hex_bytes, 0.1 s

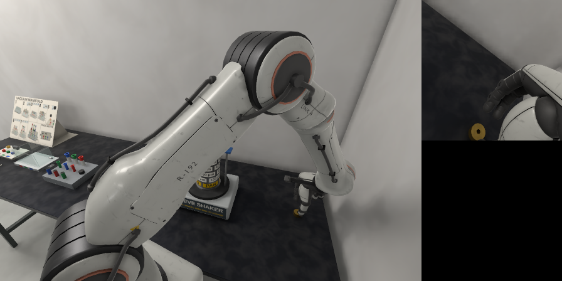R 358 605 540, -1 100 0, 31 1 95, 48, tips 21 32 177, 34 101 178, 9 101 178, -14 57 94, -30 56 84. Base. Camera 671, 0 50 87, 100 0 0

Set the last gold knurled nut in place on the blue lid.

80C803801800800800A57800800800800800800800800800800800800800800800800800800
